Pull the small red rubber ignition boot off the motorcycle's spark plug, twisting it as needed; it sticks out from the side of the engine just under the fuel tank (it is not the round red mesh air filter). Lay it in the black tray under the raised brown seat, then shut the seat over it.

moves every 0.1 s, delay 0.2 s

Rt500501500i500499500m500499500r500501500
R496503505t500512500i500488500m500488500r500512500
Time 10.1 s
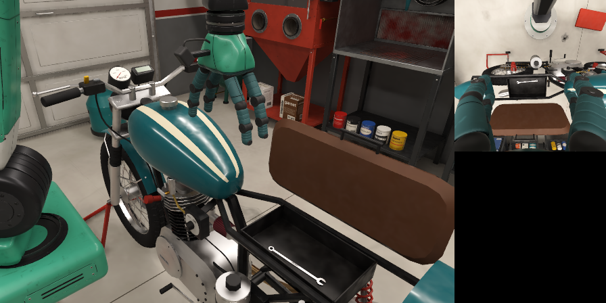C529 R497562389500600500435500576126t518426647i518574647m482574647r482426647e425487369

R489508512501500499500
R482514520502500498500t500510499i500490499m500490499r500510499
R477517525502500498500t500506499i500490499m500490499r500510499
R474521529502500498500t500506500i500489500m500489500r500511500
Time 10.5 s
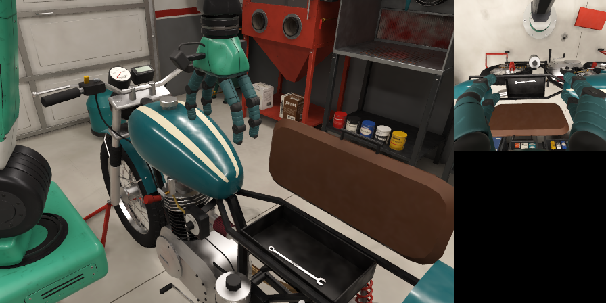C529 R494565392501600501435500576109t518437647i518562647m482562647r482438647e423486369

R471524533503500497500t500506500i500488500m500488500r500512500
R469524535503500497500t500506500i500488500m500488500r500512500
R468524535503500497500t500507500i500488500m500488500r500512500
R468525535503500497500t500508500i500488500m500488500r500512500
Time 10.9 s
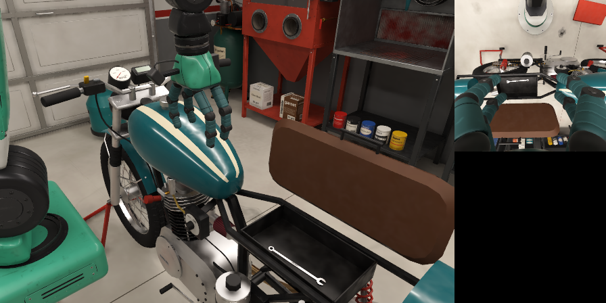C529 R482574405505600504435500576089t518445646i518550647m482550647r482450647e417486369

R468525536503500497500t500509500i500488500m500488500r500512500
R468525536504500497500t500509500i500495500m500495500r500505500
R468525536504500497500t500509500i500495500m500495500r500505500
R468525536504500498500t500512500i500497500m500497500r500503500
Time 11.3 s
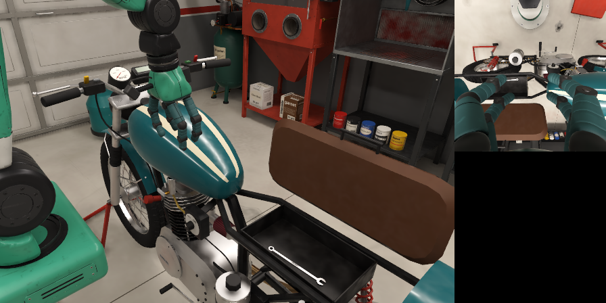C529 R468585420510599507435501576065t518455646i518536647m482536647r482464647e415486370

R469525536503500498500t500504500i500492499m500492499r500508499
R469526536503500498500t500513497i500477494m500477494r500523494
R468525536503499497500t500505499i500494499m500494499r500506499
R468525536503500497500t500501500i500506501m500506501r500494501
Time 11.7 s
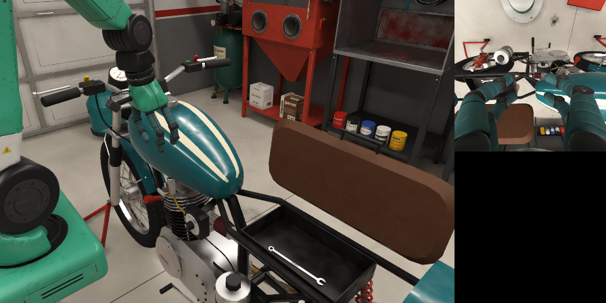C529 R455596436514598511435501576048t518465646i518529646m482529646r482471646e416486376

R468526536504500497500t500497502
R468526536504500498500
R469525535503500498500
R469526536503500497500
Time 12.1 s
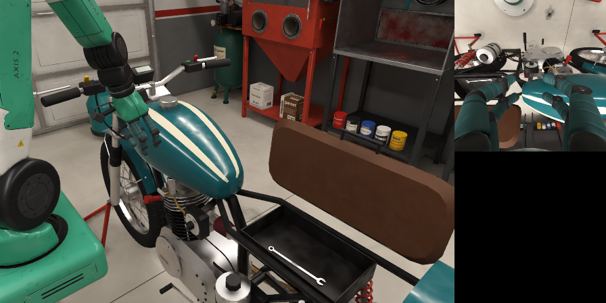C529 R441607451519597516435501576045t518469646i518529646m482529646r482471646e416489390

R469528536504500497500
R471529535504500497500
R473530534504500496500
R474532535505500495500
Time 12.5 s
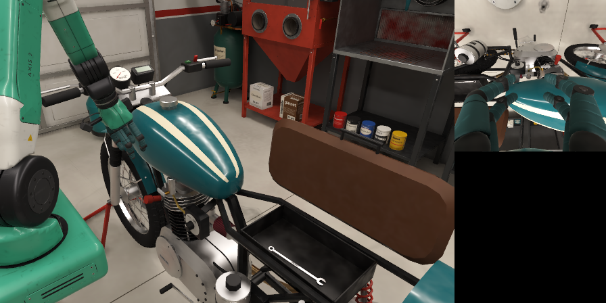C529 R428618466523595520435500576046t518469647i518531646m482531646r482469646e412496408

R475534535505500495500
R478536533506500495500
R481538531507500494500
R486541530507500493500
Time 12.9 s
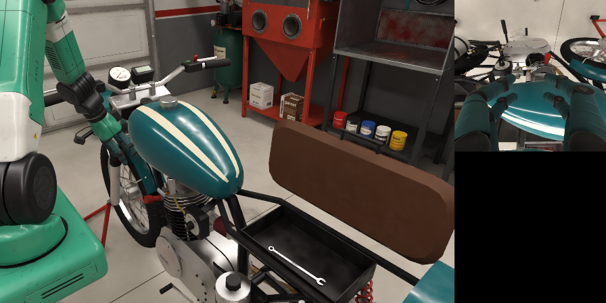C529 R417632481530592525435501576046t518469647i518531646m482531646r482469646e403507426

R490544528508500492500
R496547525508500491500
R501549521509500490500
R506549518510500490500
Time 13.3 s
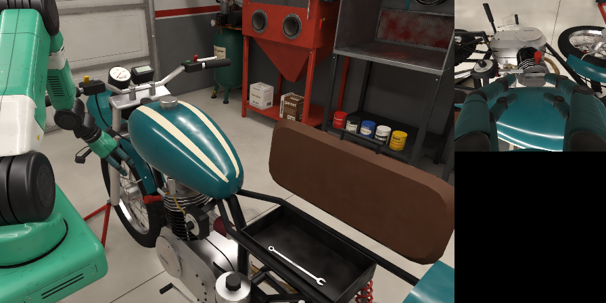C529 R412648492538586533435500576047t518469647i518531646m482531646r482469646e393525442

R508548517510500490500
R508544515509500490500
R507538512507500491500
R506530509506500493500
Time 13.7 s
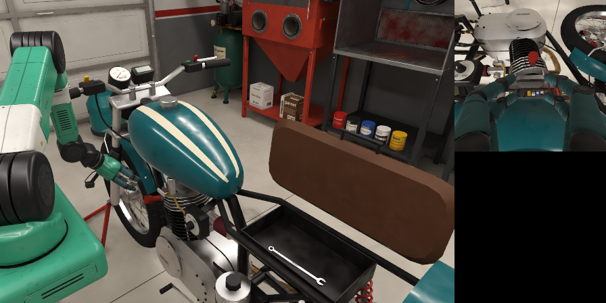C529 R413669501550575543435500576047t518469647i518531646m482531646r482469646e387549454

R505523507505500495500
R503514505503500497500
hold
hold
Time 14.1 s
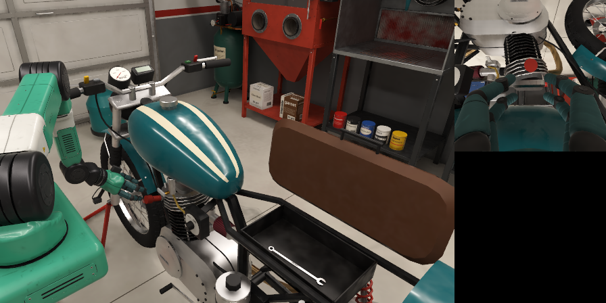C529 R416683506557565550434500576047t518469647i518531646m482531646r482469646e384567458

R501500499
hold
hold
R501500500
hold
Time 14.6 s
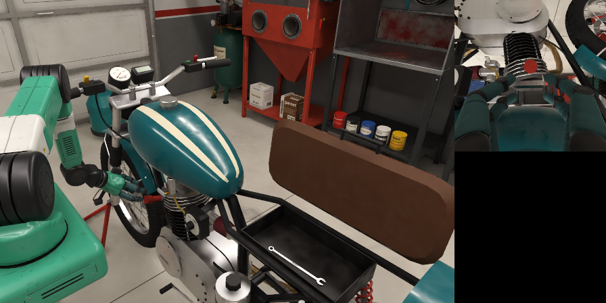C529 R416684506558564550435500576047t518469647i518531646m482531646r482469646e384570458

hold
R501501500
R505507504
R509513509
R512517513
R513517513
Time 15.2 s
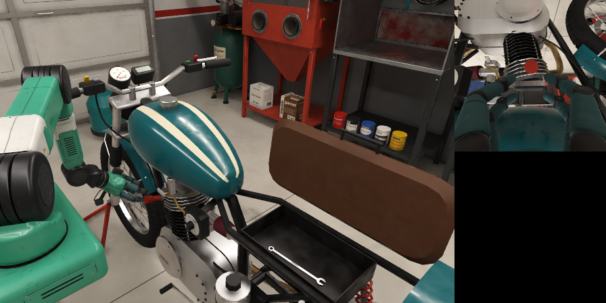C529 R417685506558564550435500576047t518469647i518531646m482531646r482469646e385571459

R513515511
R510512509
R507508506
R504504504
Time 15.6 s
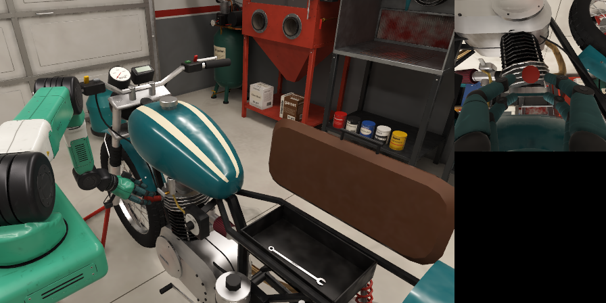C529 R422692512558564550435500576047t518469647i518531646m482531646r482469646e390579460

hold
hold
hold
hold
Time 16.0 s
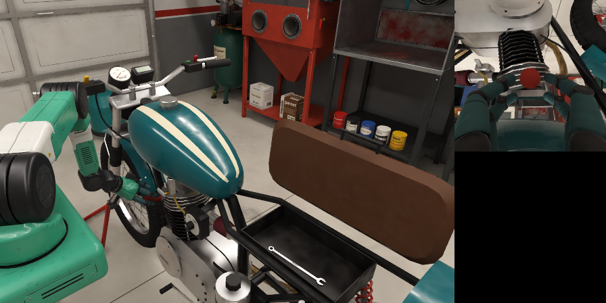C529 R424694514558564550435500576047t518469647i518531646m482531646r482469646e392581461

hold
R499500500
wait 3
Rt500512500i500489501m500489501r500511501
hold
Rt500513500i500488500m500488500r500512500
Rt500501500r500506500
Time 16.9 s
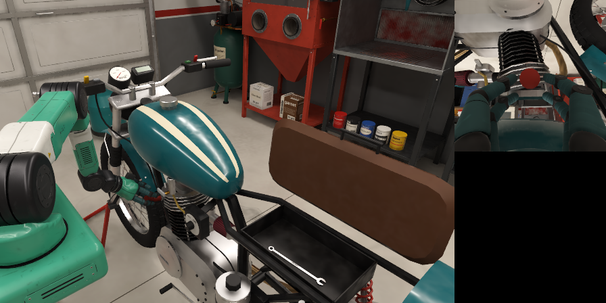C529 R424694514558564550435500576036t518475647i518527647m482527647r482473647e392581461

Ri500499499m500494499r500506499
Rt500509497i500490497m500492497r500508497
Rt500521492i500474490m500478490r500523490
Rt500531485i500461479m500467480r500534480
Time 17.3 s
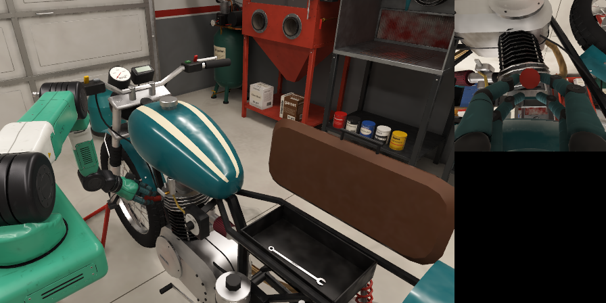C529 R424694514558564550435500576029t518478647i518522647m482517646r482483647e392581461

R499500500501500501500t500532483i500457475m500470480r500530480
R498499498503501502500t500530484i500459477m500476485r500523485
R496498496504502504500t500529486i500461479m500478487r500522487
R494497493506502505500r500521488
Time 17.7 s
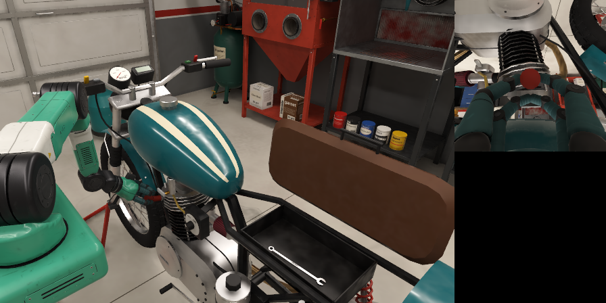C529 R424694514558564551435499576024t518481647i518521647m482505641r482495641e392581461

R491494490507503506500t500528487m500479488
R490494489507503506500i500462480
R489494489506503505500t500527487r500521488
R489495489504502504500
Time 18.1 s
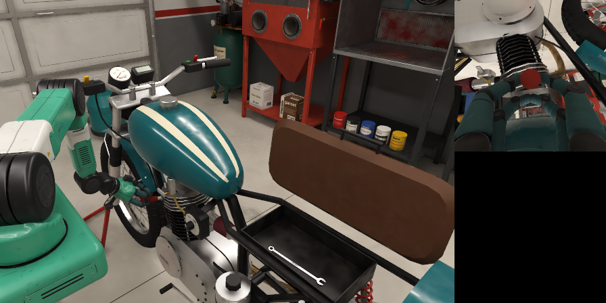C529 R421693510555564554438487578024t518481646i518521647m482505641r482495641e391579461

R491495492502501502500
Ri500463481m500480489r500520489
R499500499
hold
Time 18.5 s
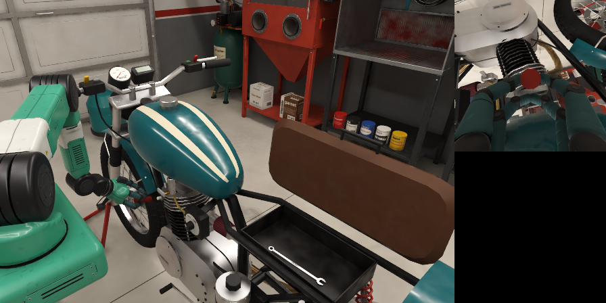C529 R417691507553564556441480578024t518481646i518521647m482505641r482495642e387576460

Rt500526488r500519488
R501496496500501500500i500464481m500481489
R503489489498503501500
R505482481497505502500i500464482r500518489
R508476475495507502500t500525488
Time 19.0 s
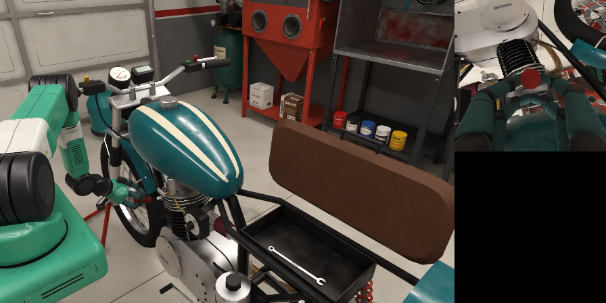C529 R417691506553564556441481578024t518481646i518521647m482505642r482495642e387575460

R510471469494509502500
R510466464493510502500
R512464460493511503500
R513463460493511503500
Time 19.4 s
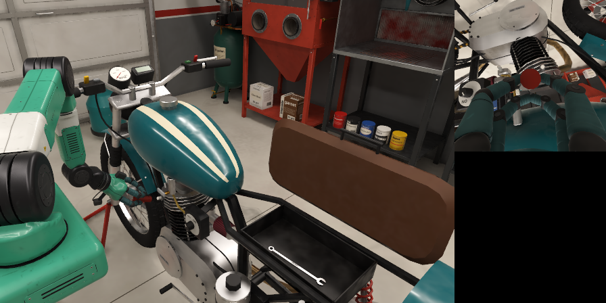C529 R421681495556569546450484585024t518481646i518521647m482505642r482495642e387562458

R517464461493512503500
R521465461493513503500
R527468463494514503500
R533471465495514503500
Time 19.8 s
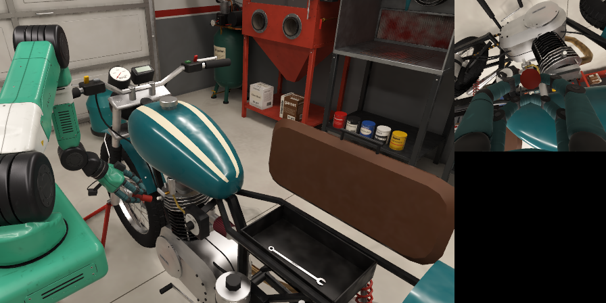C529 R426665478559575530464491593024t518481646i518521647m482505642r482495642e391543452

R539475468496515502500
R544479472497515502500
R548483476498515502500
R550487479498515502500
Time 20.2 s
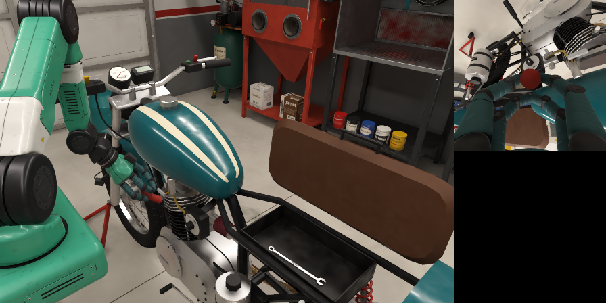C529 R440653463560579512484497599024t518481646i518521647m482505642r482495642e403528445

R552490481499515502500
R554491483500514501500
R554492484500514501500
R554492485501514501500
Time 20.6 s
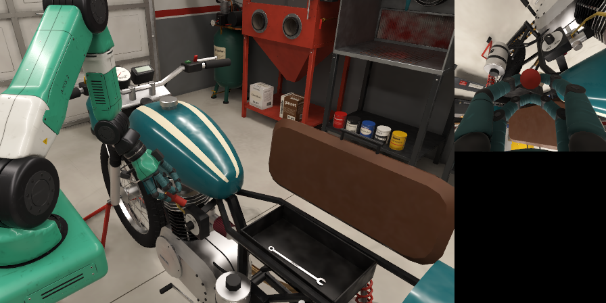C529 R461647453558581497506499600024t518481646i518521647m482505642r482495642e422522439

R554492484501514501500
R553492484500514501500
R553492484500514501500
R553493484500514501500
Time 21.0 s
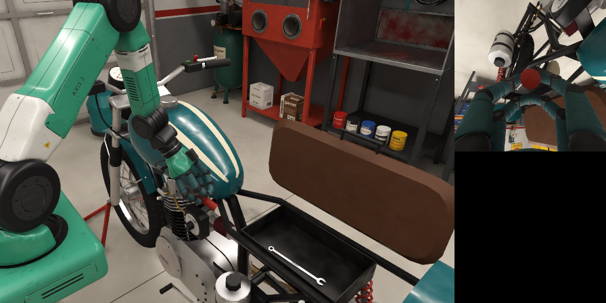C529 R485644446554583486527498596024t518481646i518521647m482505642r482495642e440520432

R554492484501514501500
R554492484501514501500
R554493484500514501500
R554496484500514501500
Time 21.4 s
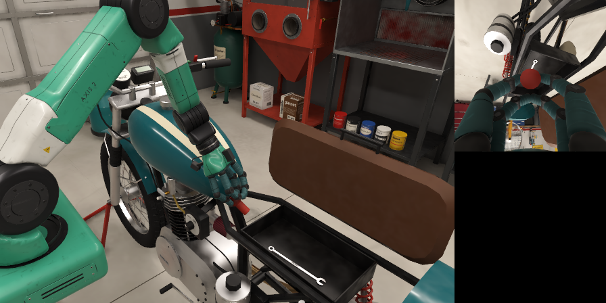C529 R505641440549584477544499590024t518481646i518521647m482505642r482495642e455522425

R552503484500513501500
R551513483500512501500
R545525485500510500500
R539536486500508500500
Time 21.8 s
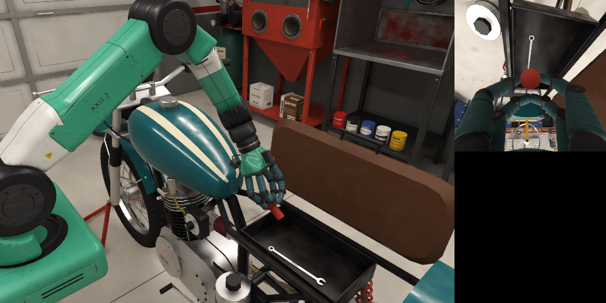C529 R531640432540585467564500577024t518481646i518521647m482505642r482495642e469529419

R531541488500505500500
R524540490501503499500
R519535492501502499500
R516530493500502499500t500525489i499464481
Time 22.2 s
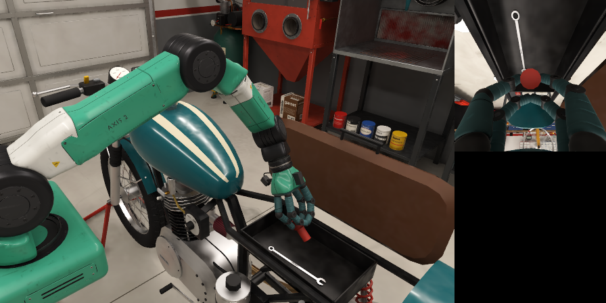C529 R547654425534586462573501568024t518481646i518521647m482505642r482495642e482547418

R511525496
R504521499
R498518503
R494516506
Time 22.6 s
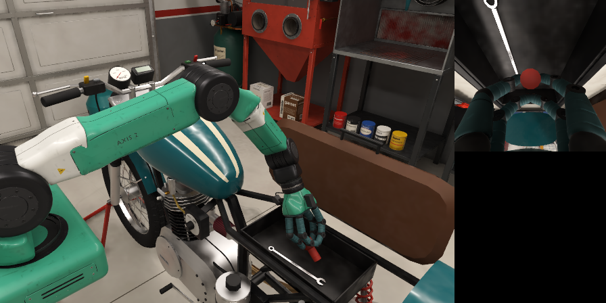C529 R554667422534586461575500566024t518481646i518521647m482505642r482495642e488560417

R493513507
R495511505
R498508503t501525489i499464482
R499506502i499465482m500482490
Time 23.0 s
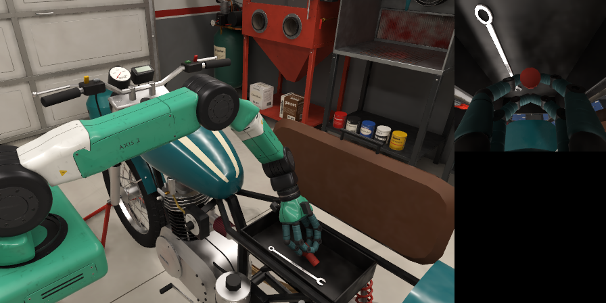C529 R553674424534586461575500566024t518481647i518521647m482505642r482495642e488566419

Ri499465482
hold
R500500500i499465483r500518490
Rt500524490i499466483r500517490
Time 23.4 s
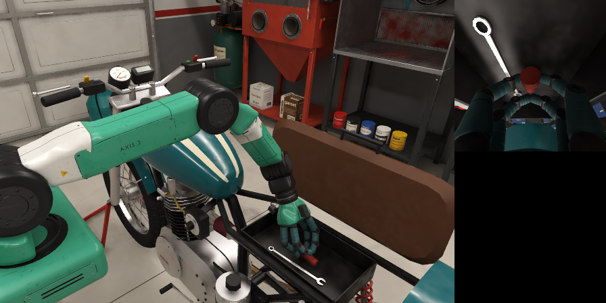C529 R552676425534585461575500566023t519481646i518520646m482505642r482495642e488568420

hold
Rt500512495i499482493m500491495r500509495
R500499500t500500499i500499500m500499500r500501500
Rt500498500i500502500m500502500r500498500
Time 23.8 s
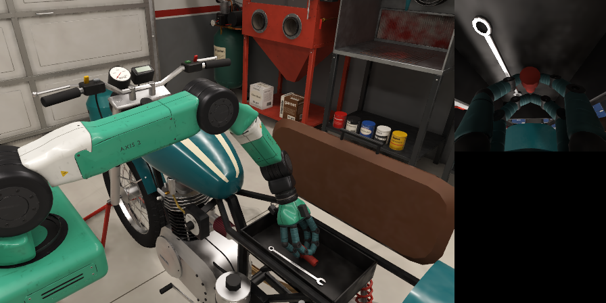C529 R552676425534586461575500566023t519481647i518520646m482505642r482495642e488568420

R500498500t500496500i500504500m500504500r500497500
R499494501500501500500t500491500i500509500m500515502r500485502
R499487502t500488499i500511499m500518503r500482503
R498477503t500494500i500506500m500517504r500483504
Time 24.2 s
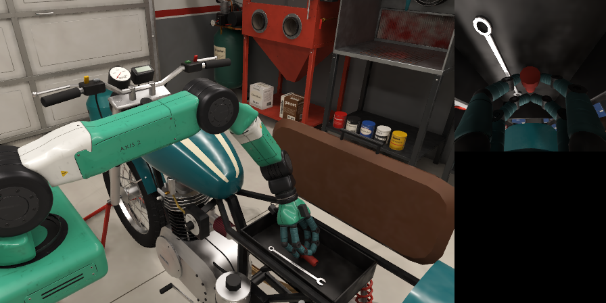C529 R552676425534586461575500566030t519478647i518524647m482508642r482492642e488568420

R497467504i500501500m500511502r500489502
R498457505502499500500t500502500m500506501r500494501
R500450506505499499500r500496500
R505446505508499498500i500499500
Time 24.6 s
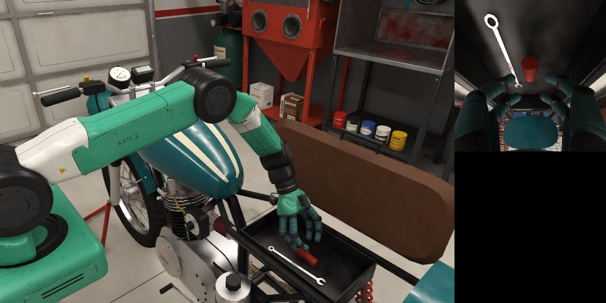C529 R551669426534586461575500566048t519468646i518532646m482525646r482475646e486560420

R508446505510499498500
R511445505512498497500
R512446505513498497500
R512446505513498497500
